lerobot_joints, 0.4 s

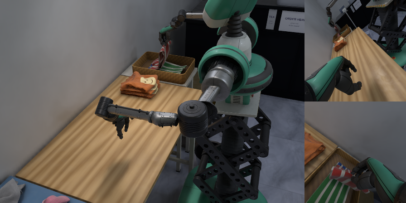R joints 65 88 -63 97 78 -52 17, 509 -480 203, 0 0 -100, 100 -7 0, 0, tips 17 44 123, 25 58 126, 4 57 126, -13 52 122, -28 53 109. L joints 30 84 -29 93 122 -82 -87, 394 402 169, 0 0 -100, -3 100 -1, 20, tips 15 -23 124, 15 -71 125, 7 -44 74, -10 -40 66, -22 -39 59. Torso joints 280. Base. Camera -97 1294 978, 31 -78 -55, -93 -35 -3
{"right_j1.pos": 65.1, "right_j2.pos": 87.6, "right_j3.pos": -62.6, "right_j4.pos": 97.3, "right_j5.pos": 78.1, "right_j6.pos": -51.8, "right_j7.pos": 17.3, "right_grip.pos": 0, "right_thumb_x.pos": 17.2, "right_thumb_y.pos": 43.7, "right_thumb_z.pos": 122.7, "right_index_x.pos": 24.5, "right_index_y.pos": 57.5, "right_index_z.pos": 125.5, "right_middle_x.pos": 4.5, "right_middle_y.pos": 57.5, "right_middle_z.pos": 125.7, "right_ring_x.pos": -12.8, "right_ring_y.pos": 51.8, "right_ring_z.pos": 121.8, "right_little_x.pos": -27.7, "right_little_y.pos": 53.1, "right_little_z.pos": 109.4, "left_j1.pos": 29.5, "left_j2.pos": 84.3, "left_j3.pos": -29.2, "left_j4.pos": 92.8, "left_j5.pos": 121.9, "left_j6.pos": -81.9, "left_j7.pos": -86.9, "left_grip.pos": 21, "left_thumb_x.pos": 14.8, "left_thumb_y.pos": -22.6, "left_thumb_z.pos": 124.1, "left_index_x.pos": 15.1, "left_index_y.pos": -71.0, "left_index_z.pos": 125.3, "left_middle_x.pos": 6.7, "left_middle_y.pos": -43.8, "left_middle_z.pos": 73.8, "left_ring_x.pos": -9.9, "left_ring_y.pos": -40.1, "left_ring_z.pos": 65.8, "left_little_x.pos": -21.6, "left_little_y.pos": -39.4, "left_little_z.pos": 59.4, "t1.pos": 279.8, "forward.pos": 0.0, "left.pos": 0.0, "turn_left.pos": 0.0}

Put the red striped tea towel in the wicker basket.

{"right_j1.pos": 61.3, "right_j2.pos": 93.1, "right_j3.pos": -65.5, "right_j4.pos": 102.9, "right_j5.pos": 77.6, "right_j6.pos": -45.2, "right_j7.pos": 20.2, "right_grip.pos": 0, "right_thumb_x.pos": 19.7, "right_thumb_y.pos": 73.6, "right_thumb_z.pos": 106.0, "right_index_x.pos": 19.9, "right_index_y.pos": 38.5, "right_index_z.pos": 117.2, "right_middle_x.pos": 4.5, "right_middle_y.pos": 46.6, "right_middle_z.pos": 120.9, "right_ring_x.pos": -12.7, "right_ring_y.pos": 51.6, "right_ring_z.pos": 121.5, "right_little_x.pos": -27.6, "right_little_y.pos": 53.1, "right_little_z.pos": 109.4, "left_j1.pos": 29.6, "left_j2.pos": 84.3, "left_j3.pos": -29.2, "left_j4.pos": 92.7, "left_j5.pos": 121.9, "left_j6.pos": -82.0, "left_j7.pos": -86.9, "left_grip.pos": 21, "left_thumb_x.pos": 15.0, "left_thumb_y.pos": -22.4, "left_thumb_z.pos": 124.1, "left_index_x.pos": 15.1, "left_index_y.pos": -71.1, "left_index_z.pos": 125.3, "left_middle_x.pos": 6.6, "left_middle_y.pos": -43.7, "left_middle_z.pos": 73.0, "left_ring_x.pos": -9.9, "left_ring_y.pos": -40.0, "left_ring_z.pos": 65.8, "left_little_x.pos": -21.4, "left_little_y.pos": -39.4, "left_little_z.pos": 59.6, "t1.pos": 279.8, "forward.pos": 0.0, "left.pos": 0.0, "turn_left.pos": 0.0}
